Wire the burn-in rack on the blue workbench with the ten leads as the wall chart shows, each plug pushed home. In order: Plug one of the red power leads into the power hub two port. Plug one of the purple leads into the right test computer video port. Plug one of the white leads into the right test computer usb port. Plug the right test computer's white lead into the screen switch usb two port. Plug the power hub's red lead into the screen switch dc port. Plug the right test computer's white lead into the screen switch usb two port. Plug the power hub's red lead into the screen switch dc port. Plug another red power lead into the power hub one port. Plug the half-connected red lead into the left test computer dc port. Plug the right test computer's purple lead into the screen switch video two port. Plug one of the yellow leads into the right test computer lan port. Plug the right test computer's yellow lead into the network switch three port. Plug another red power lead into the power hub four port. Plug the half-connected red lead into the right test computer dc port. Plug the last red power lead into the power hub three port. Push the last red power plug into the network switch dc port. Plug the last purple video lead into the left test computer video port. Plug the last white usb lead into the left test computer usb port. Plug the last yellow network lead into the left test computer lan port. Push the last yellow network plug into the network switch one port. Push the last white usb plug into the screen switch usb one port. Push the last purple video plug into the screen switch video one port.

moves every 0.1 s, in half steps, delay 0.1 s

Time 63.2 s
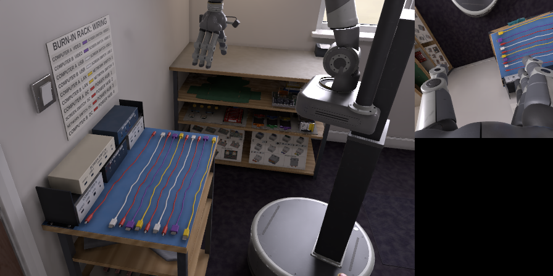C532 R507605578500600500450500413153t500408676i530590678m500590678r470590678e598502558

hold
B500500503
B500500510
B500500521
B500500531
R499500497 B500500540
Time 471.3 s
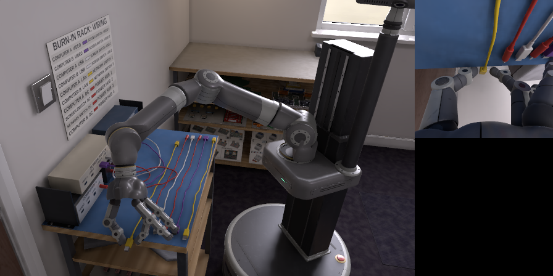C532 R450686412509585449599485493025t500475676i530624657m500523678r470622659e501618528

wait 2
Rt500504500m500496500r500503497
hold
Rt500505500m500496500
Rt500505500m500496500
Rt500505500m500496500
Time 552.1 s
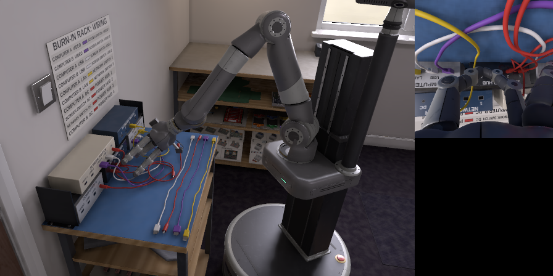C532 R437680511421562501494494400000t500489673i530625657m500505674r470624658e555565534

hold
hold
Rt500492503i500500499m500505501r500502498
Rm500513504
Ri500501499
Ri500503497
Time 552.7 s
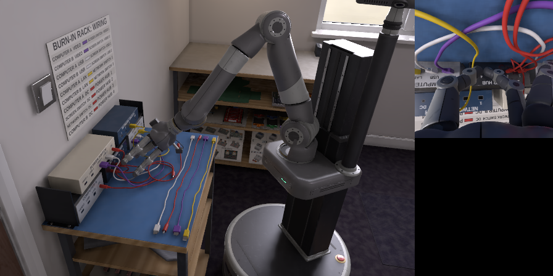C532 R437680511421562501494494400008t500483675i530621660m500514677r470623658e555565534

Ri500503497
Ri500504496
Rt500499500i500503497e498502512
Re497506522
R499500502e497508528
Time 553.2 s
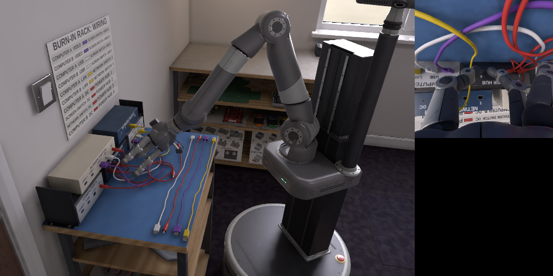C532 R437680511421562501494494400013t500481676i530620661m500517678r470623658e555566536

Ri500503497e496508532
Re495510534
Ri500503497e494512536
Ri500503497e494512536
Ri500503497e493514540
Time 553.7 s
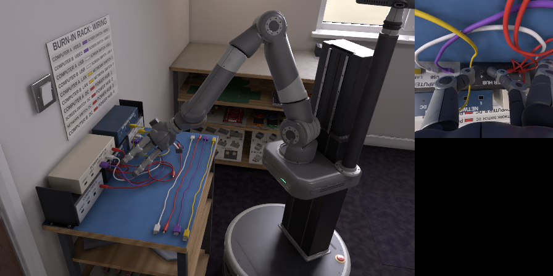C532 R437680511422562501494494400013t500481676i530618663m500517678r470623658e554569545

Ri500506494e492518542
Re492520544
Re491522546
Re491524547
R500500500500500500500e491528547
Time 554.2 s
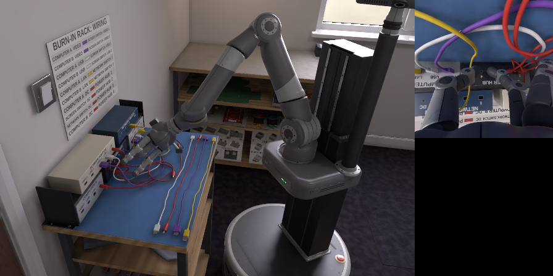C532 R437680511422562501494494400014t500481676i530619662m500517678r470623658e552574557

Re490530549
Re488534549
Re488536549
Re488540549
R504494499e499526535
